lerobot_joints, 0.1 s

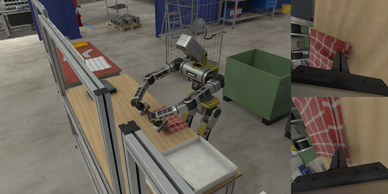R joints 69 22 -87 56 -79 104 -50, 425 -162 822, -61 7 -79, 78 -8 -61, 3. L joints 76 5 -104 40 -68 100 -59, 447 96 821, -58 3 -81, 81 -4 -58, 3. Torso joints 415. Base. Camera 1315 1221 1977, -45 -73 -51, -83 55 -6
{"right_j1.pos": 68.9, "right_j2.pos": 22.5, "right_j3.pos": -87.3, "right_j4.pos": 55.8, "right_j5.pos": -78.8, "right_j6.pos": 103.7, "right_j7.pos": -49.6, "right_grip.pos": 2, "left_j1.pos": 76.0, "left_j2.pos": 5.4, "left_j3.pos": -104.4, "left_j4.pos": 39.9, "left_j5.pos": -68.4, "left_j6.pos": 100.0, "left_j7.pos": -58.9, "left_grip.pos": 2, "t1.pos": 414.9, "forward.pos": 0.0, "left.pos": 0.0, "turn_left.pos": 0.0}

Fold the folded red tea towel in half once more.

{"right_j1.pos": 68.9, "right_j2.pos": 23.7, "right_j3.pos": -87.2, "right_j4.pos": 58.6, "right_j5.pos": -78.6, "right_j6.pos": 103.7, "right_j7.pos": -47.8, "right_grip.pos": 16, "left_j1.pos": 76.6, "left_j2.pos": 7.3, "left_j3.pos": -104.1, "left_j4.pos": 43.9, "left_j5.pos": -68.1, "left_j6.pos": 99.5, "left_j7.pos": -57.5, "left_grip.pos": 17, "t1.pos": 414.9, "forward.pos": 0.0, "left.pos": -0.1, "turn_left.pos": 0.0}
